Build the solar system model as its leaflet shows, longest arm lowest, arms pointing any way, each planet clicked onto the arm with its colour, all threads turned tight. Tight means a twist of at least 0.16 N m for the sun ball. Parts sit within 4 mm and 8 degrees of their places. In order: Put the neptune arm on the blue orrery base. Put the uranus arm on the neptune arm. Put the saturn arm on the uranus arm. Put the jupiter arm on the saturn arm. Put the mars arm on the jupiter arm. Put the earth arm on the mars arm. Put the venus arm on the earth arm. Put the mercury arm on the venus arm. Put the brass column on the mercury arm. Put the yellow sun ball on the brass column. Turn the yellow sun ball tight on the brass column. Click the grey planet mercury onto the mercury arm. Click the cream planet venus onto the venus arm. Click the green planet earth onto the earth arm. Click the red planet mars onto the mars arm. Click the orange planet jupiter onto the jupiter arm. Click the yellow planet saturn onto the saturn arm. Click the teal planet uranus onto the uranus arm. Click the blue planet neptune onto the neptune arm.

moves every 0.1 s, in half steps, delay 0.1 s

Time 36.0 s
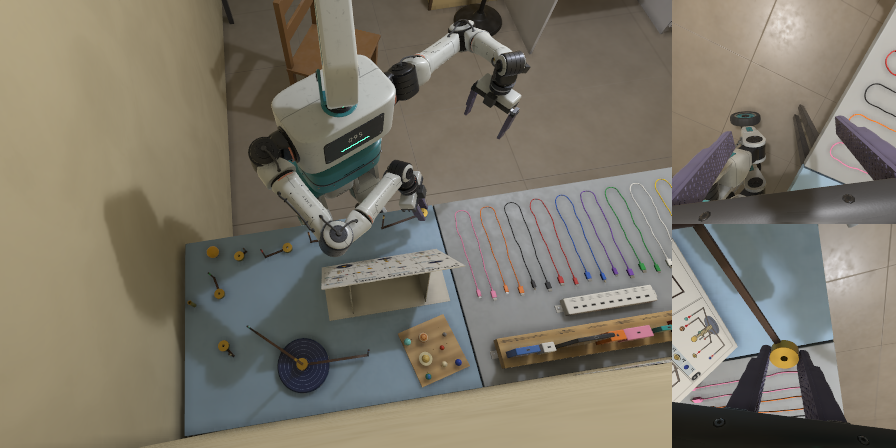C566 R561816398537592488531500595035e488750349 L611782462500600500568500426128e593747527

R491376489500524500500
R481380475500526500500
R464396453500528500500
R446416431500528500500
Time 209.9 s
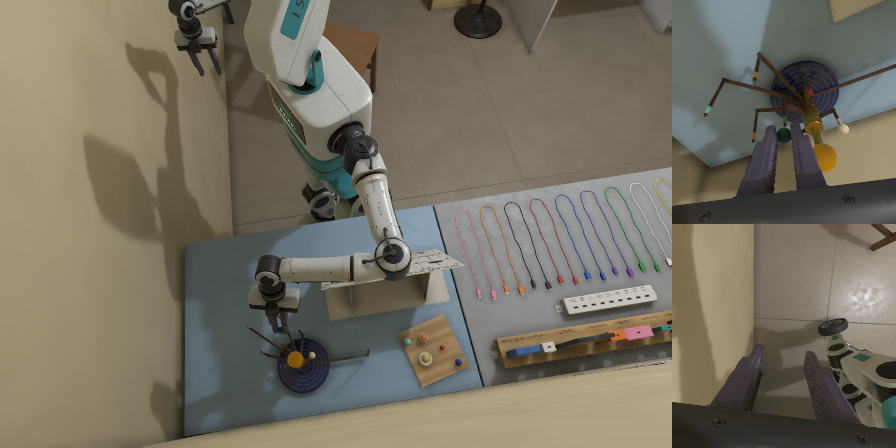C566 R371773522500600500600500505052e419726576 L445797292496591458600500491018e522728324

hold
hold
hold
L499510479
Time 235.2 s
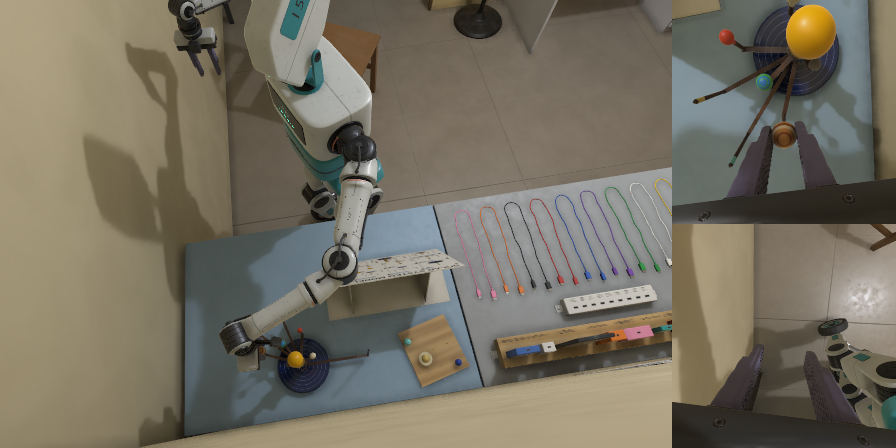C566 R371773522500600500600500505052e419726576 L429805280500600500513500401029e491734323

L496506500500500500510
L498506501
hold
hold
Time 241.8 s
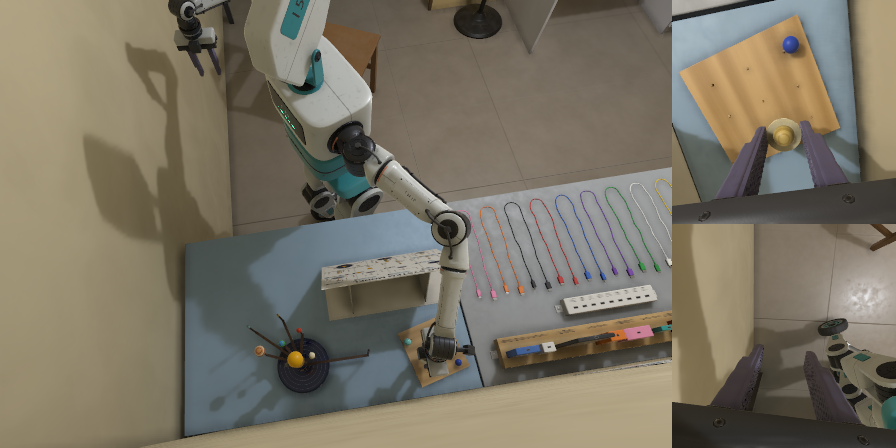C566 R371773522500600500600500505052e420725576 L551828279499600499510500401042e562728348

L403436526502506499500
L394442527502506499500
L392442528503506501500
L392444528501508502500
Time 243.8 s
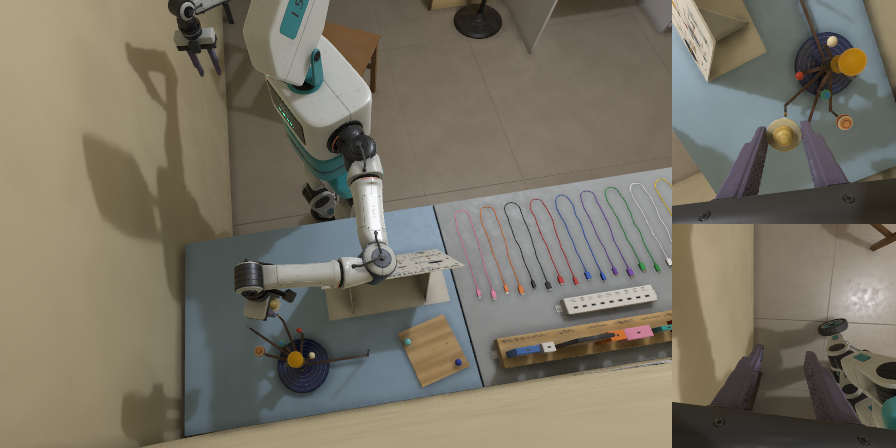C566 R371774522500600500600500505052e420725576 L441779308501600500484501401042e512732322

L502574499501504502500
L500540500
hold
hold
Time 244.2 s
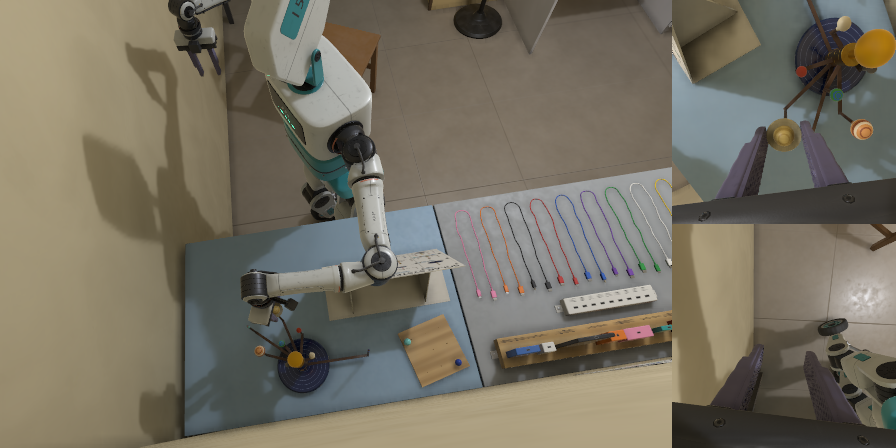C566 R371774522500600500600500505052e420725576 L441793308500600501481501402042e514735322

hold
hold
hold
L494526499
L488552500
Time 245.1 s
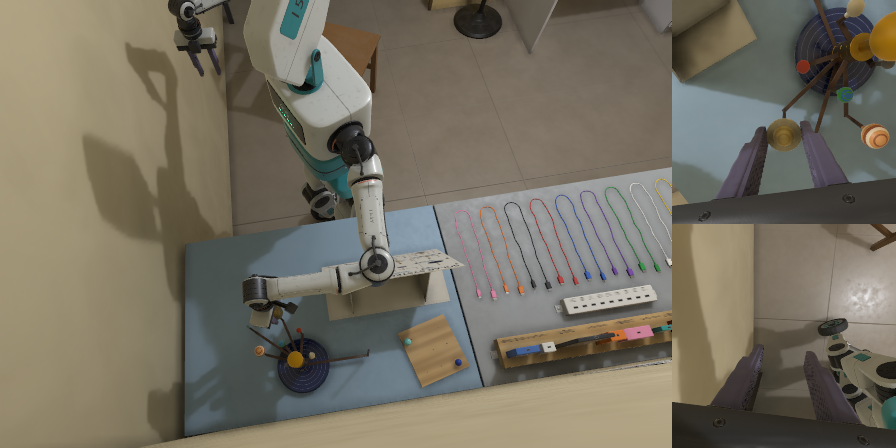C566 R371773522500600500600500505052e420725576 L439804308500600500481500402042e513738323

L498516504497500499500
L496514505493500497500
L497514507492500495500
L497514507493500497500
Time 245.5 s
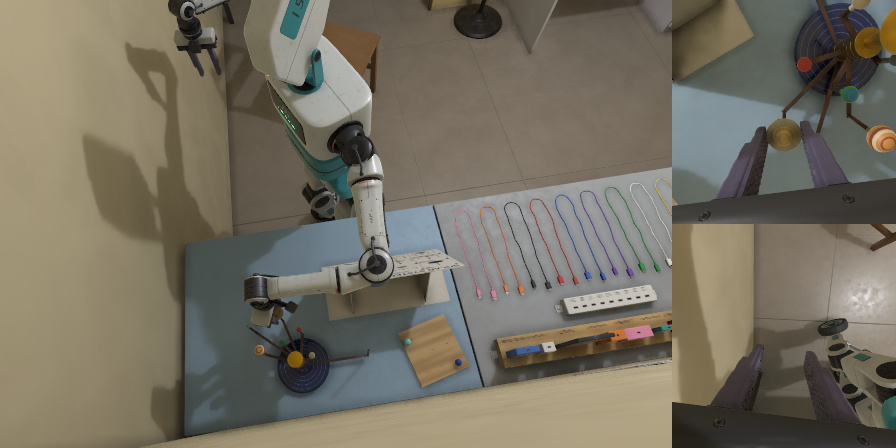C566 R371773522500600500600500505052e420725576 L439807309501600497481497402042e511739323

hold
hold
hold
L499516503498498497500
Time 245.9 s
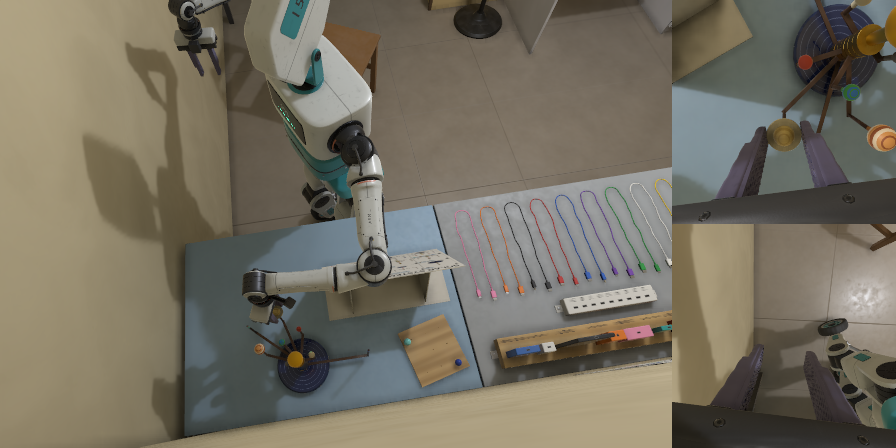C566 R371774522500600500600500505052e420725576 L438808309502600494481495402042e511739323

L499528506495498496500e490502499
L500528504496500498500
hold
L504506500504502500500
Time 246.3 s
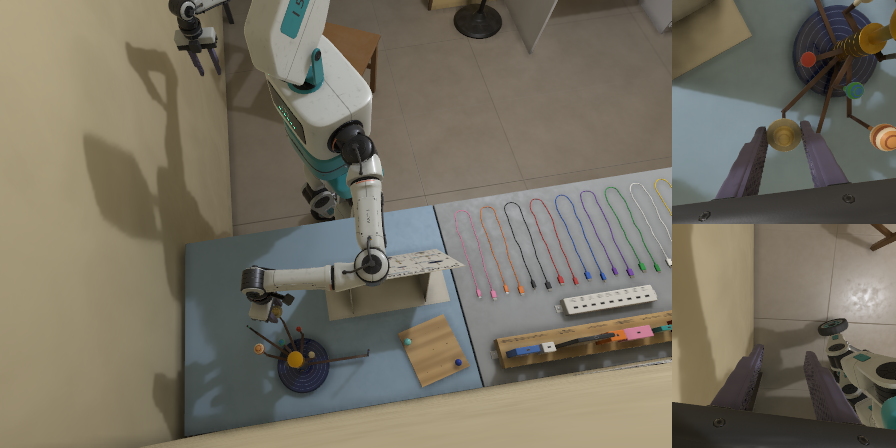C566 R371774523500600500600500505052e420725576 L438810310503600491481492402042e510739323

L507490496510502501500
L506484491512500504500
L508480490513500506500
L505480492
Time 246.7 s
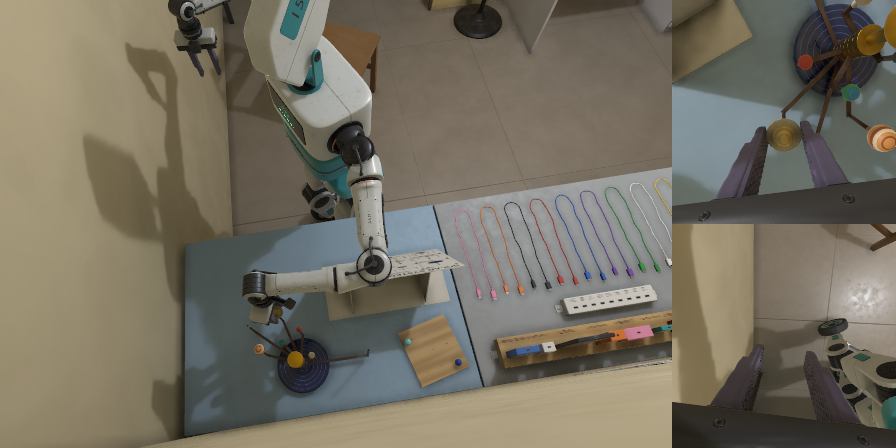C566 R371774522500600500600500505052e420725576 L439807308501600497481498402042e513738323

L501482497
hold
hold
hold
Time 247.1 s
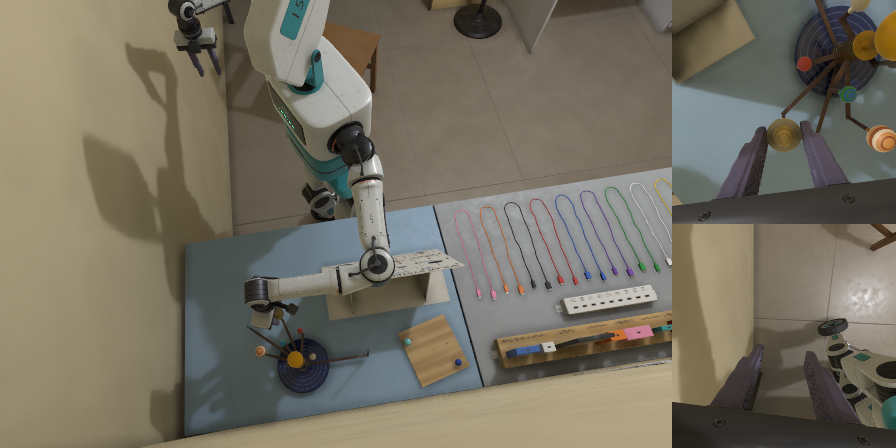C566 R371773522500600500600500505052e420725576 L440805307501600500481500402042e513738323

L497500502
L497506502500500500510
L497506502500500500509
hold
hold
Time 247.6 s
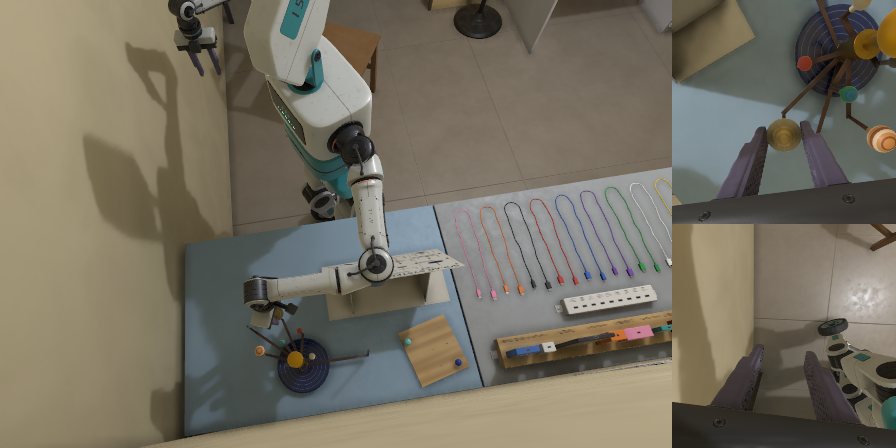C566 R371773522500600500600500505052e420725576 L439806308501600500481500402044e512738323

hold
hold
L500494500
L500468500
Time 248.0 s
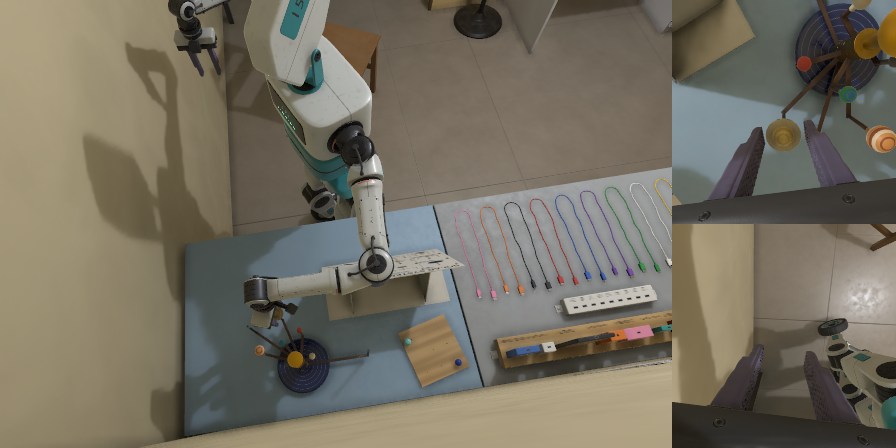C566 R371773522500600500600500505052e420725576 L439806308501600500481500402051e512738323

L500434500500498500484
L500406500
L502388499500498500500
L511384498500496500500
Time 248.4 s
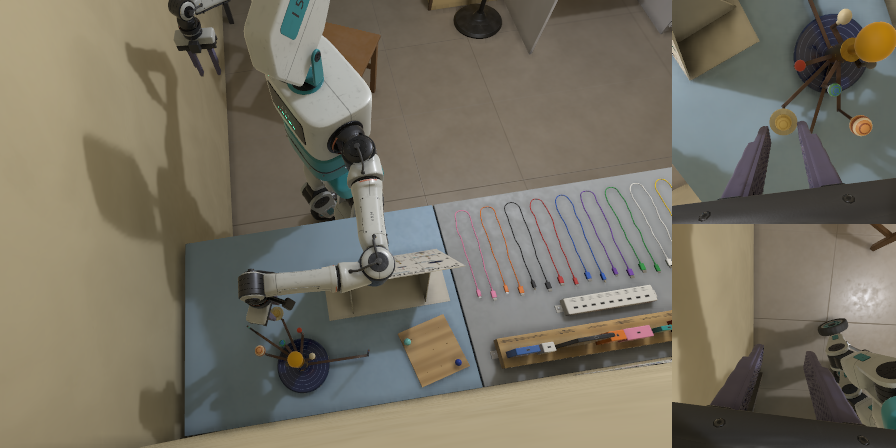C566 R371773522500600500600500505052e420725576 L439786308500600500482500402035e512733322

L527392497500496500500
L563426491500494500500
L596466484502494499500
L614500482502496499500
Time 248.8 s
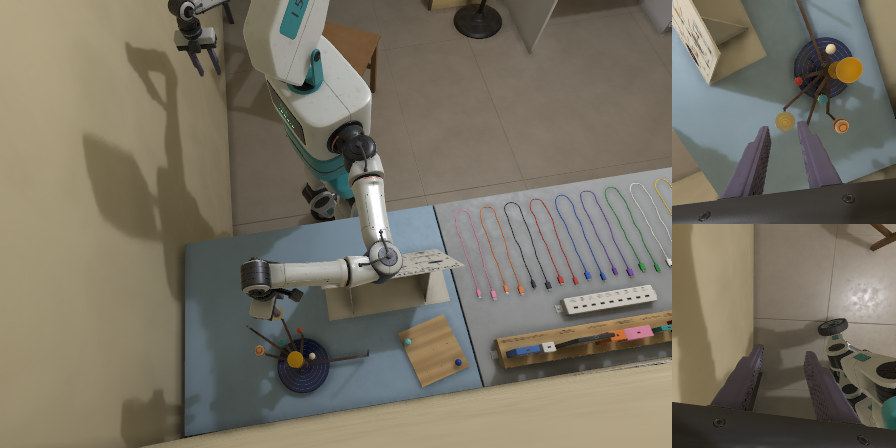C566 R371774522500600500600500505052e420725576 L452769306500600500487500401035e521729323

L617518482500496500500
L617524482499496498500
L616524481501496497500
L617524482502496499500
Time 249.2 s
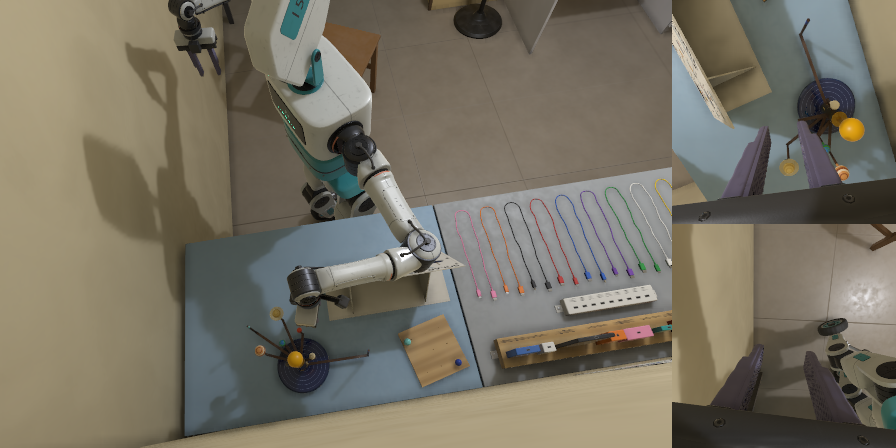C566 R371773522500600500600500505052e420725576 L478774301500600500489500401035e544728332

L617524482502496499500e582498554
L617522482500496500500
L614522482500496500500
L617524482501496497500
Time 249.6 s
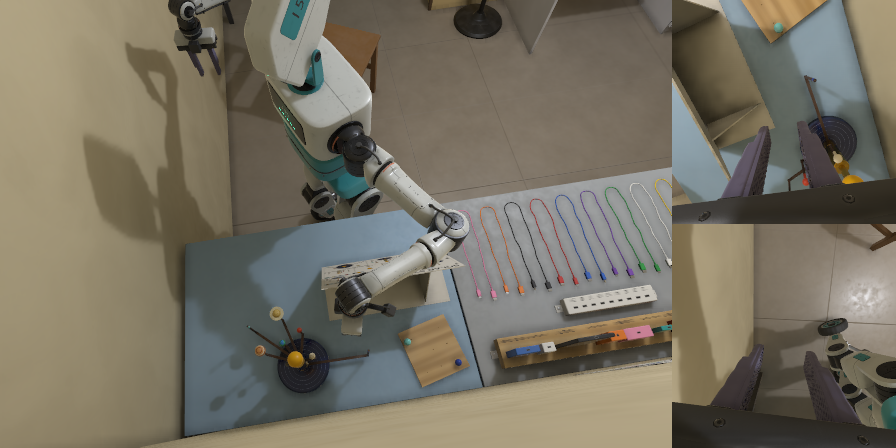C566 R371773522500600500600500505052e420725576 L504779297499600500492500400035e560727345

L616526481499496498500e546498554
L612532483500496500500e538502549
L608544483500496500500e531500544
L592566484499494498500e523504533
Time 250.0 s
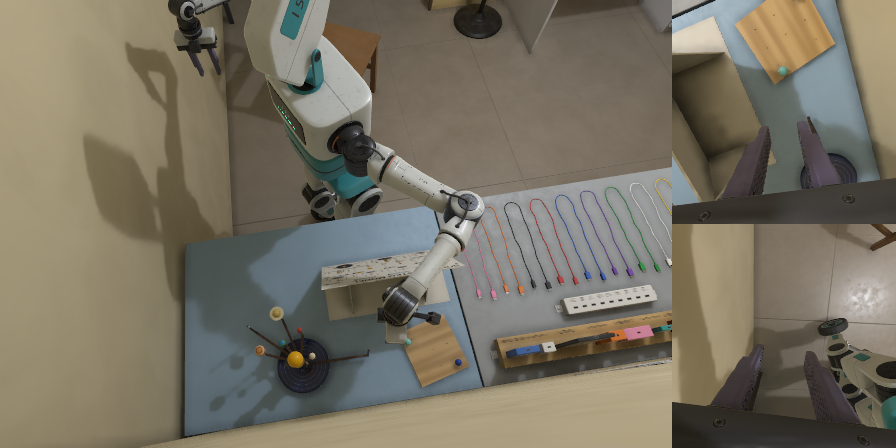C566 R371774522500600500600500505052e420726576 L530787293499600500495500400035e569727357

Re500500500 L573586489499494498500e516510521
L545604493499496498500e508506512
L524614497499496498500e500514496
L508616497499496498500e493512485
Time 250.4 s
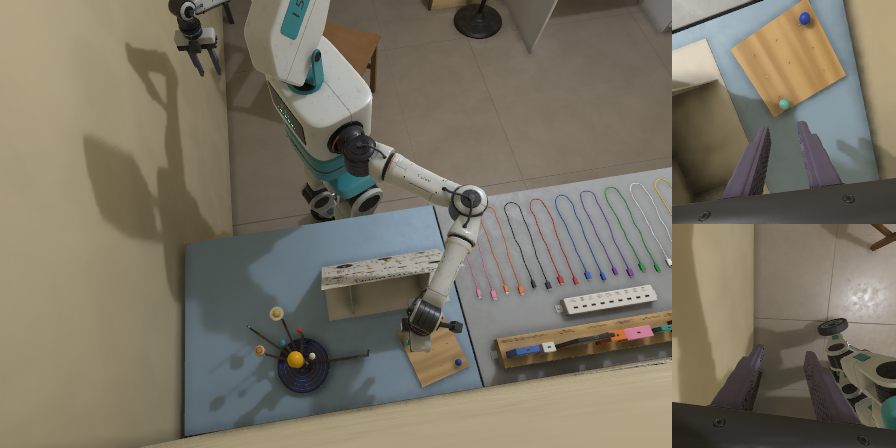C566 R371773522500600500600500505052e420726576 L541809292500600501499501400035e571729359

Re500500500 L502614499498496501500e487514480
L500594500498496501500e486514483
L499568498e487510480
L499536498e492504491
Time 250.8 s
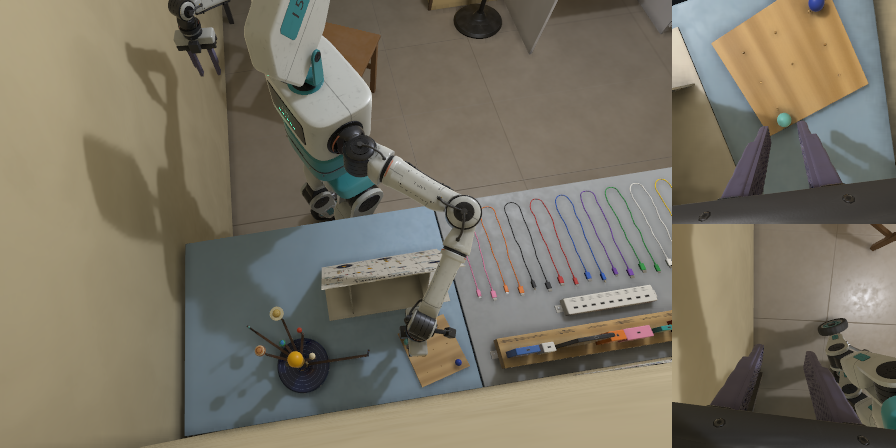C566 R371774522500600500600500505052e419726576 L541831291500600500502500400035e568732354

Le500504500
hold
hold
hold
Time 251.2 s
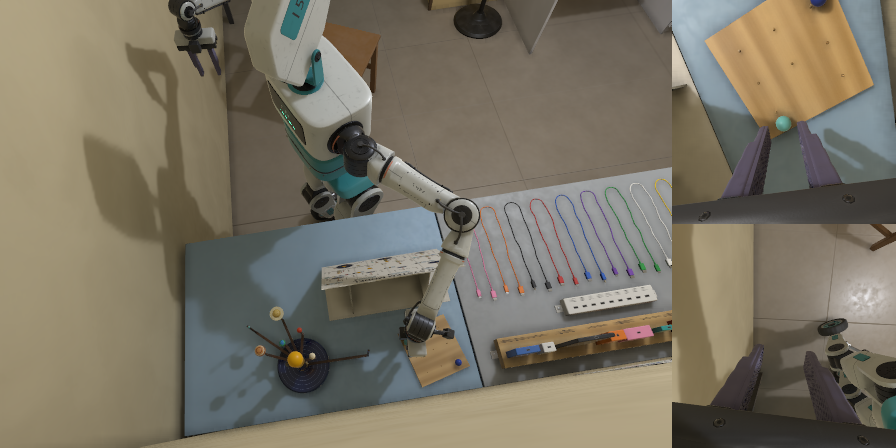C566 R371774522500600500600500505052e420726576 L541832291500600500502500400035e568732354

hold
L498530501
L498556504
L498554501
L500538500
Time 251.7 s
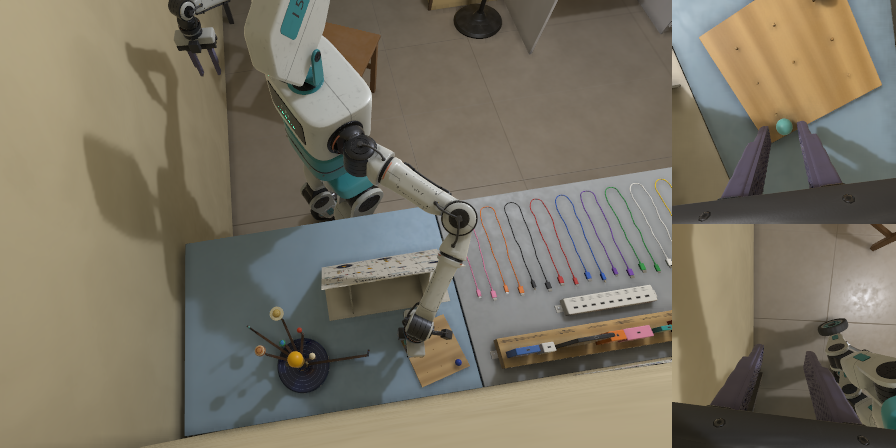C566 R371773522500600500600500505052e420726576 L541840292500600500502500400035e565733351

L502518499
hold
L500500500
hold
L500500500500500500465
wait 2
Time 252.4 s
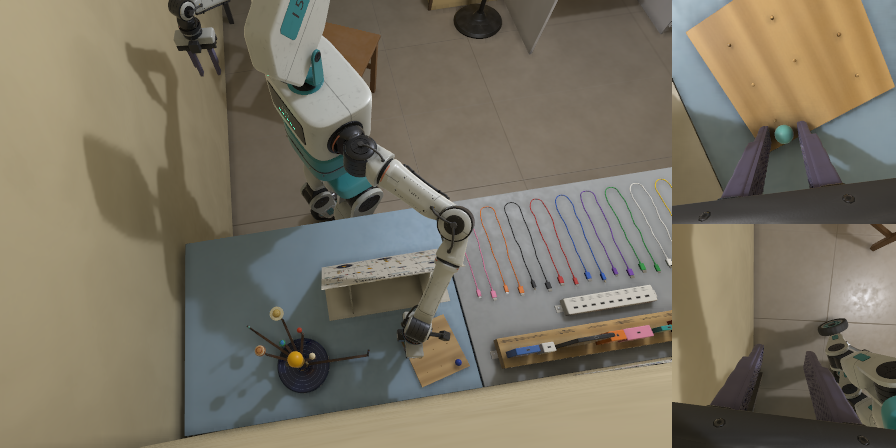C566 R371773522500600500600500505052e420726576 L541843292500600500502500400035e564733349

hold
hold
hold
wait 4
L500466500e515496519
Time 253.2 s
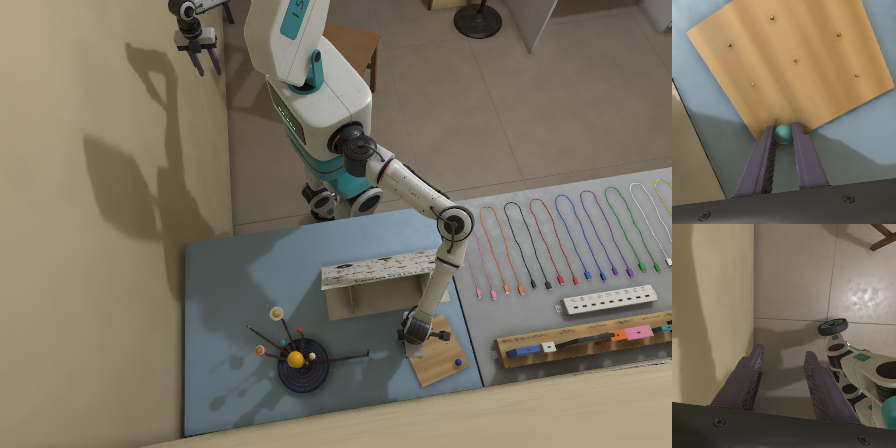C566 R371773522500600500600500505052e420726576 L541843292500600500502500400021e564733349

L500428500e526492533
L498398501e527488535
L491386501502502499500e521484529
L462392503e509486511
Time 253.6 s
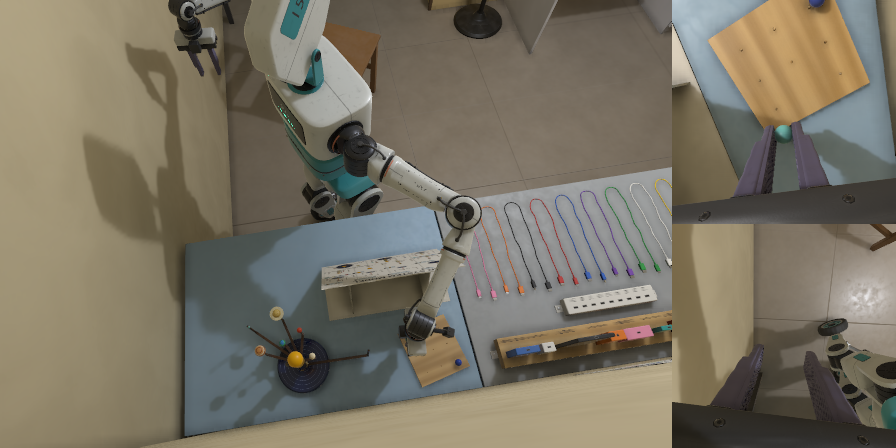C566 R371773522500600500600500505052e420725576 L540822292500600499501499400021e570731357

L429412505502502499500
L402440506502504499500
L381464507
L374476507
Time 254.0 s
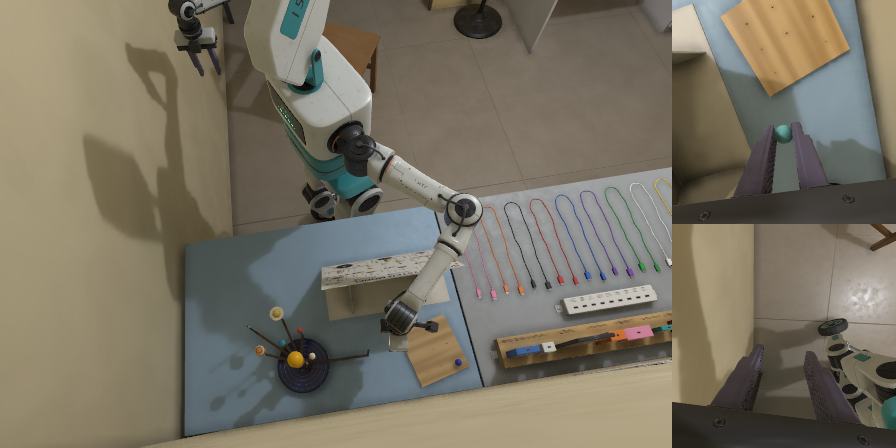C566 R371773522500600500600500505052e420725576 L520808293500600500499500400021e566729351

L377480508500504500500e451508441
L377478508
L376478506501502502500
L377478508501502502500
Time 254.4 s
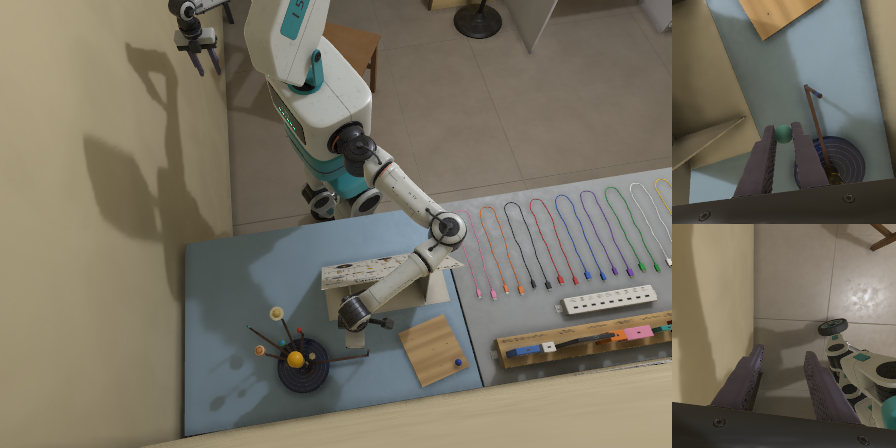C566 R371773522500600500600500505052e420726576 L492803294501600500497500400021e553730338

L377478508
L376478506498504501500
L376480506
L377478508500502500500
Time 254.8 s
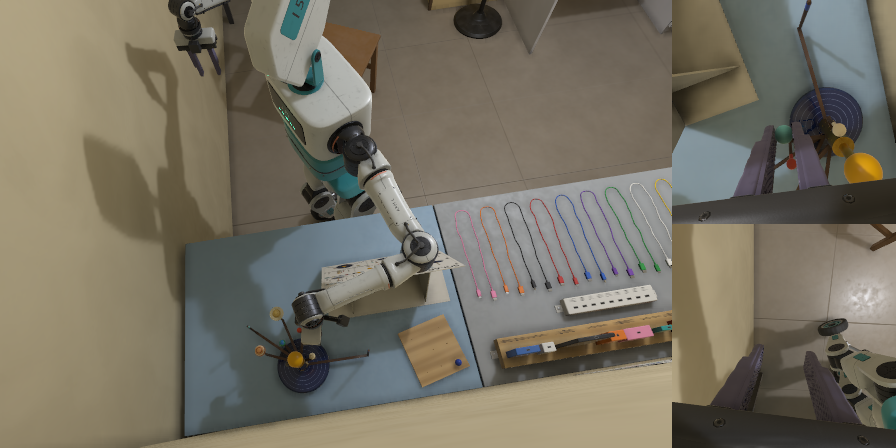C566 R371773522500600500600500505052e420726576 L465798296501600500495500400021e533731327

L378478506500502500500e396492467
Re503496501 L376478506e393486478
L377478508499504503500
L377478508
